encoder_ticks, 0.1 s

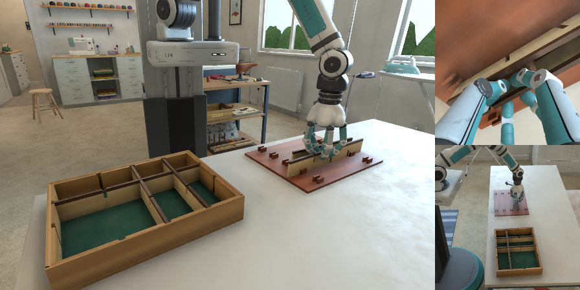R joints -34 56 89 -1 34 23, 560 329 54, 0 0 -100, 98 22 0, 25, tips 0 -9 147, 19 -6 146, 15 21 146, -16 21 146, -19 -6 147. Torso joints 791. Base. Camera 1113 -179 366, -87 29 -39, 32 95 0
1657,2687,3056,2037,2439,2306,25,0,-9,147,19,-6,146,15,21,146,-16,21,146,-19,-6,147,791,0,0,2048

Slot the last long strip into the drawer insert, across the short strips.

1658,2689,3052,2037,2441,2306,16,0,-5,147,15,-4,146,13,17,146,-13,18,146,-14,-5,147,791,0,0,2048
